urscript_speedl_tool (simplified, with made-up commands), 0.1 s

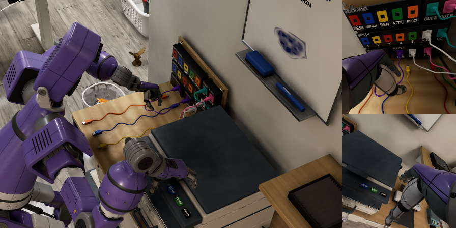R 54 1216 917, 0 100 0, 92 0 38, 96, tips 15 -12 123, 21 106 124, 4 106 125, -13 107 122. L 3 1556 1593, 30 91 -29, -70 0 -71, 15, tips 15 -25 125, 15 -68 126, 6 -43 74, -10 -40 66. Base. Camera 1675, 3 71 70, 100 -4 0

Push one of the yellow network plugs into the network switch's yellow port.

right: speedl(in_tool([0.000, 0.000, 0.000, 0.00, 0.00, 0.00]), a=5)
right: rq_move(0)
right: set_thumb([0.000, 0.000, 0.000])
right: set_index([0.000, 0.000, 0.000])
right: set_middle([0.000, 0.000, 0.000])
right: set_ring([0.000, 0.000, 0.000])
left: speedl(in_tool([-0.016, 0.111, 0.024, -0.49, -0.04, 1.01]), a=5)
left: rq_move(214)
left: set_thumb([0.000, 0.000, 0.000])
left: set_index([0.000, 0.000, 0.000])
left: set_middle([0.000, 0.000, 0.000])
left: set_ring([0.000, 0.000, 0.000])
set_base([0.000, 0.000, 0.00])
